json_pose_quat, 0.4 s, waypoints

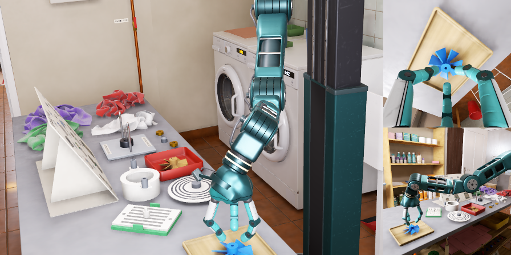R 371 517 891, 0 0 -100, -98 -19 0, 38, tips 0 -28 152, 23 13 152, -23 13 152. Base. Camera 625 1483 1514, -17 -92 -35, -98 20 -7
{"arm": {"position": [0.371, 0.517, 0.891], "rotation": [0.002, 0.772, -0.636, 0.001], "gripper": 0.038, "thumb": [0.000, -0.028, 0.152], "index": [0.023, 0.013, 0.152], "middle": [-0.023, 0.013, 0.152]}, "base": [0.000, 0.000, 0.000]}

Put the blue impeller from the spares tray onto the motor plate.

{"arm": {"position": [0.374, 0.518, 0.870], "index": [0.023, 0.014, 0.152], "middle": [-0.022, 0.013, 0.152]}}
